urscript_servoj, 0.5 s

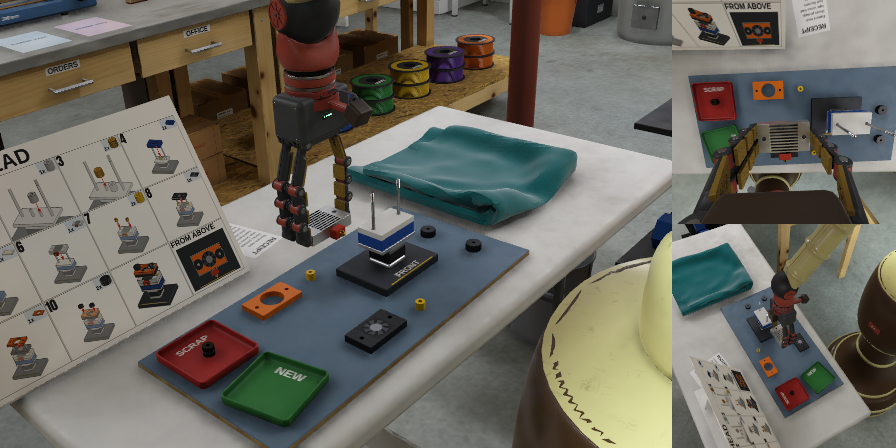R joints 17 19 35 90 0 36 -10, 570 -160 158, 1 0 -100, -11 -99 0, 77. Torso joints 248. Camera 4 551 631, 53 -70 -47, -81 -58 -6
servoj([0.2898, 0.3324, 0.6146, 1.5633, -0.0005, 0.6205, -0.1824])
rq_move(106)
set_torso([0.248])

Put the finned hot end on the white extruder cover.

servoj([0.4617, 0.3508, 0.5676, 1.5075, 0.0078, 0.7093, -0.3529])
rq_move(117)
